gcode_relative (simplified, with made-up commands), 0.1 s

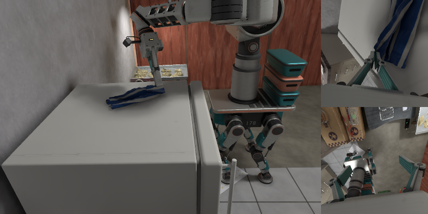R 468 -299 1048, -15 0 -99, 0 -100 0, 144. L 518 554 916, -22 56 -80, 28 -75 -60, 3. Camera 441 1355 1238, 8 -88 -47, -100 -6 -7

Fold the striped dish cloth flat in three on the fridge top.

T1 G91 G1 X0.0 Y0.0 Z0.0 A0.0 B0.0 C0.0 S144.0
T2 G91 G1 X3.9 Y-9.5 Z1.5 A2.8 B1.5 C0.0 S5.4
